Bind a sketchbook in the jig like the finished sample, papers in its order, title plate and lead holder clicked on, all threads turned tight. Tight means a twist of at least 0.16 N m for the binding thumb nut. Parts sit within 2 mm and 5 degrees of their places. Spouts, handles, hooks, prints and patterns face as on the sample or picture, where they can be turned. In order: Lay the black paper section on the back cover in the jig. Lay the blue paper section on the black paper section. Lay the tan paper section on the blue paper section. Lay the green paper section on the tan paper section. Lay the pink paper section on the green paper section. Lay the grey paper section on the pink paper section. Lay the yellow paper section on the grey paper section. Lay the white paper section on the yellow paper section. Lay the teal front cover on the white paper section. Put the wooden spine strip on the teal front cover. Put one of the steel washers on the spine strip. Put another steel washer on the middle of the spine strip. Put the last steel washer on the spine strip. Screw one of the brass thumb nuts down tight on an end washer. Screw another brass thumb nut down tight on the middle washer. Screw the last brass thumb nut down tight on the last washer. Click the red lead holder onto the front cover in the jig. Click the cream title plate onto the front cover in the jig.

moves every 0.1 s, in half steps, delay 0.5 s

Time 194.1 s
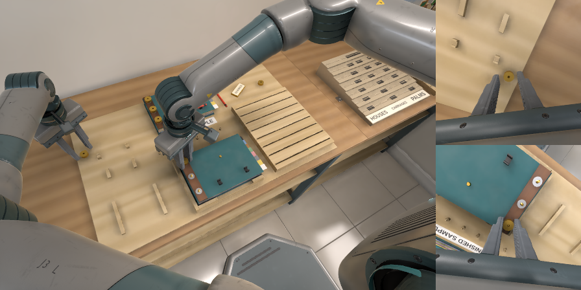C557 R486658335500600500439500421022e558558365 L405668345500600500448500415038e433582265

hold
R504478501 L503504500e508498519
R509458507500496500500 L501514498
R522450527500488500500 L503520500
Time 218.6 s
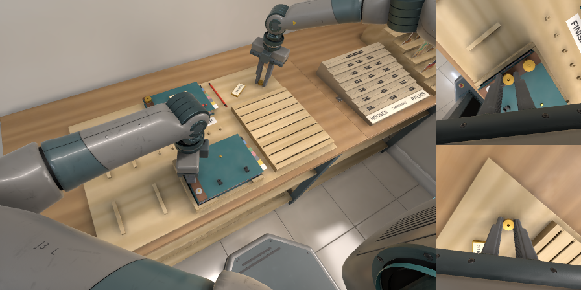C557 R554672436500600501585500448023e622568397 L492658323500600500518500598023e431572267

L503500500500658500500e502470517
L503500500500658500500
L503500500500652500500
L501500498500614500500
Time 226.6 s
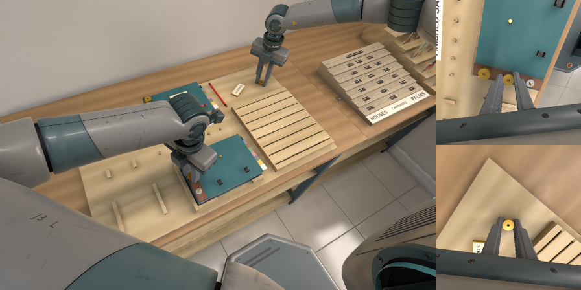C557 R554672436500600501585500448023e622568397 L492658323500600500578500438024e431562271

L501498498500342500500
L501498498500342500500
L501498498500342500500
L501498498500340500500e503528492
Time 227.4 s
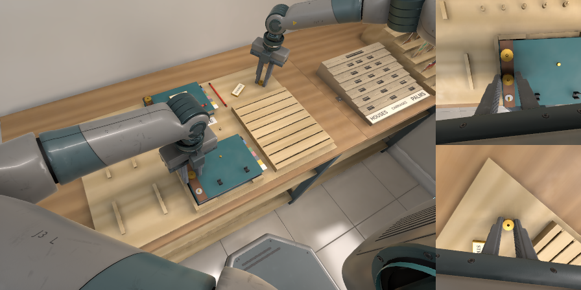C557 R554672436500600501585500447023e622568397 L492658323501600500569500572032e431570267

L501498498502342501500e505528494
L501498498500342500500
L503498500500340500500
L503500500500340500500
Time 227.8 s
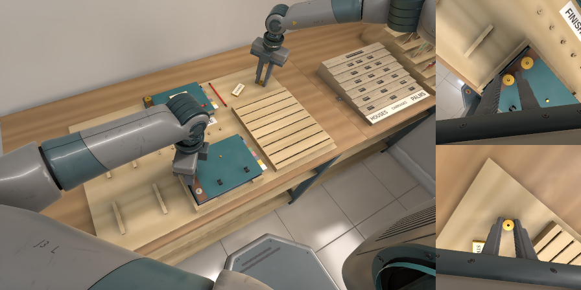C557 R554672436500600501585500448023e622568397 L492658323500600500493500600032e431575266

L501498498500340500500
L501500498500342500500e508530493
L501498498500342500500
L501498498500342500500
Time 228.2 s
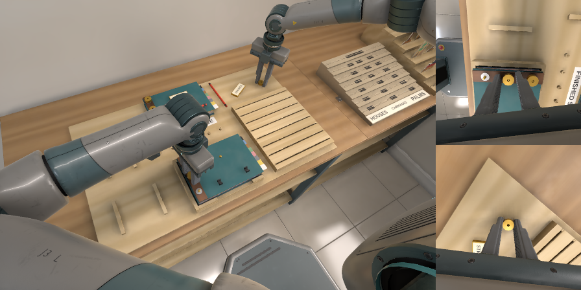C557 R554672436500600501585500448023e622568397 L492658323500600500421500562032e432579264

L503498500500342500500
L503498500500342500500e509532495
L501500498500342500500
L501500498500340500500
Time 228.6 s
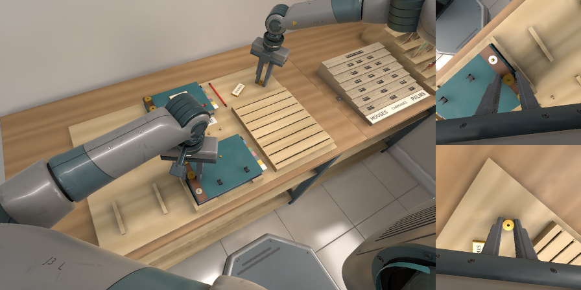C557 R554672436500600501585500447023e622568397 L492658323500600500401500483032e433584262

L501498498500340500500e511532493
L501498498500348500500
L501498498500388500500
L501498498500440500483
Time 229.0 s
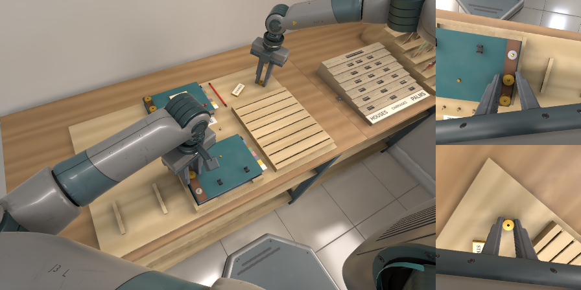C557 R554672436500600501585500448023e622568397 L492658323500600500446500416032e434589261

L501498498502516501500
L501498498502580501500
L501498498502626501500e491470511
L501500498500648500500
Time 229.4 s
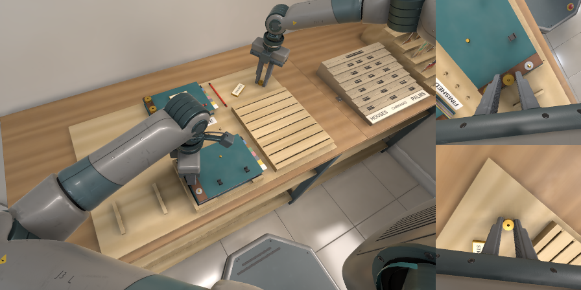C557 R554672436500600501585500448023e622568397 L492658323500600500525500403032e436594260

L501500498500656500500
L501500498500658500500
L501500498500658500500e492464514
L501500498500658500500
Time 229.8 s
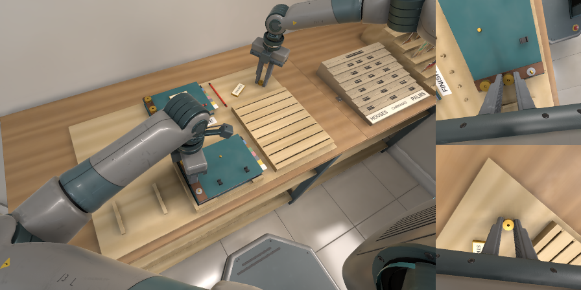C557 R554672436500600501585500448023e622568397 L492658323500600500520500402023e435593260

L501500498500658500500
L503500500500660500500
L503500500500660500500
L503500500500660500500e495466516
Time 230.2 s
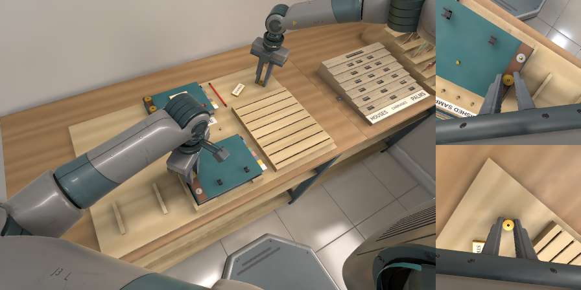C557 R554672436500600501585500448023e622568397 L492658323500600500443500418023e434588261

L503500500502660501500
L503498500502658501500
L501498498502660501490
L501498498500660500500
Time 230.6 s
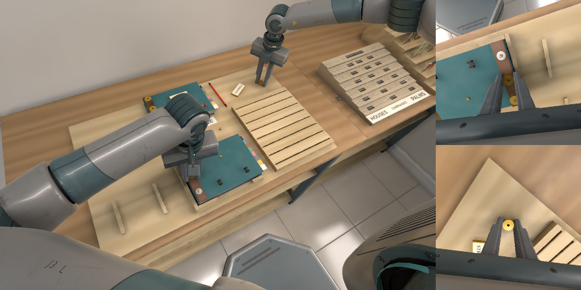C557 R554672436500600501585500448023e622568397 L492658323500600500401500487023e433583263

L501498498500660500500
L501498498500660500500e499466517
L501498498500660500500
L501498498500652500500
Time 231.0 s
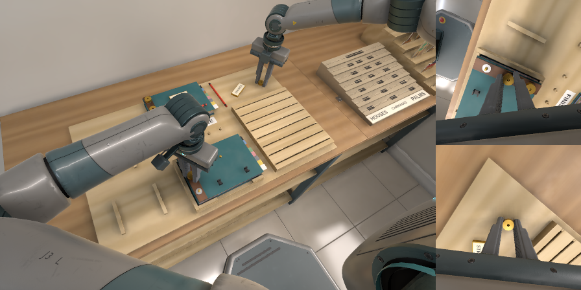C557 R554672436500600501585500448023e622568397 L492658323500600500423500564022e432578265

L501498498500614500500
hold
hold
hold
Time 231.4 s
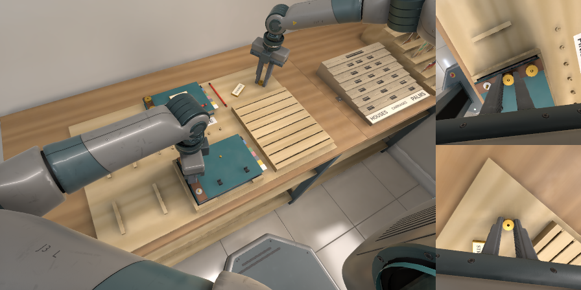C557 R554672436500600501585500447023e622568397 L492658323500600500496500600022e431573266

L501498498502506501500
hold
hold
hold
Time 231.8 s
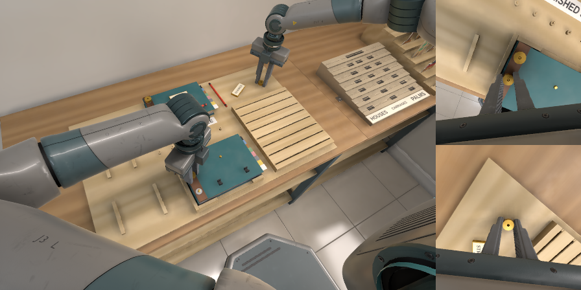C557 R554672436500600501585500448023e622568397 L492658323500600500551500586022e431571267

L503498500500540500500
L503498500500572500500
L503498500500574500500
L501498498500550500500
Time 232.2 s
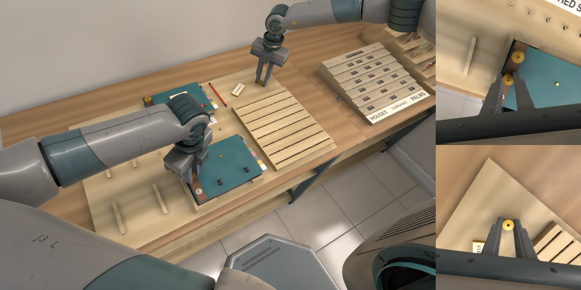C557 R554672436500600501585500448023e622568397 L492658323500600500553500585022e431571267

hold
hold
hold
hold
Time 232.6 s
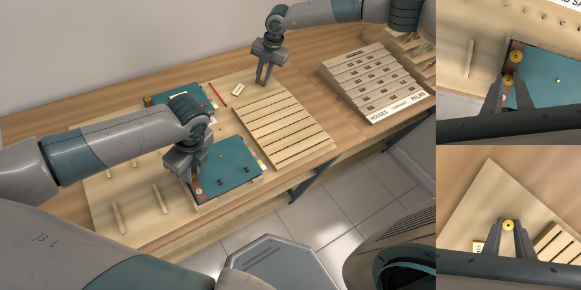C557 R554672436500600501585500448023e622568397 L492658323500600500569500573022e431570268

L503498500500504500511
hold
hold
hold
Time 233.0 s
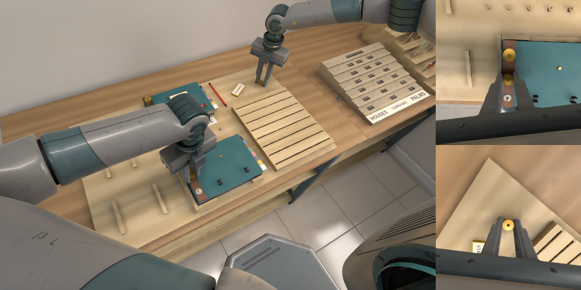C557 R554672436500600501585500447023e622568397 L492658323500600500578500562022e431569268

hold
hold
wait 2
R497484488500498500500 L500486497
R490468474500494500500 L494470495
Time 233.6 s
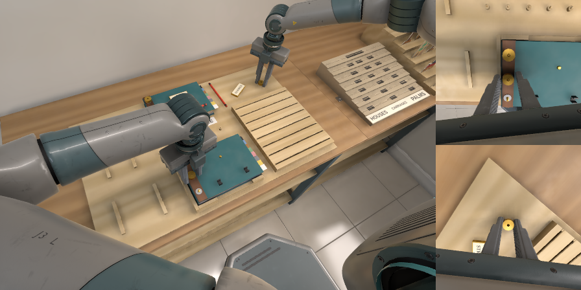C557 R554672436500600501585500448023e622568397 L492658324500600500579500561033e431569268

R479438450500490500500 L477446490
R467416425500486500500 L458432482
R458404402500482500500 L430440472e476454430
R452408390500480500500 L407458462e476458412
R450430383499478502500 L391478457
